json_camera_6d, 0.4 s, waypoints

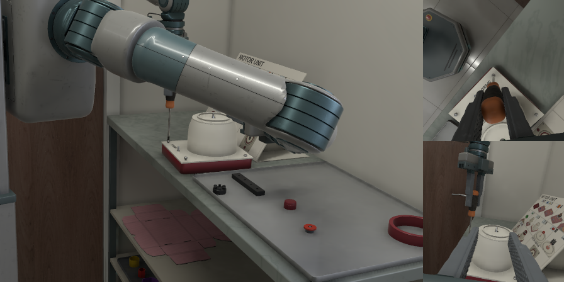R 76 -74 1519, -42 -23 88, 91 -7 42, 50. L -120 -148 1731, -5 96 28, 30 -25 92, 29. Base. Camera 554, 5 -96 -28
{"right": {"position": [0.076, -0.074, 1.519], "rotation": [0.033, -0.971, -0.239, 0.905, -0.073, 0.419], "gripper": 0.050}, "left": {"position": [-0.120, -0.148, 1.731], "rotation": [-0.952, -0.129, 0.277, 0.302, -0.252, 0.919], "gripper": 0.029}, "base": [0.000, 0.000, 0.000]}

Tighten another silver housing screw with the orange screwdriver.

{"right": {"position": [0.076, -0.074, 1.519], "rotation": [0.033, -0.971, -0.239, 0.905, -0.072, 0.419], "gripper": 0.050}, "left": {"position": [-0.121, -0.144, 1.730], "rotation": [-0.210, -0.290, 0.934, 0.976, -0.007, 0.217], "gripper": 0.019}, "base": [0.000, 0.000, 0.000]}
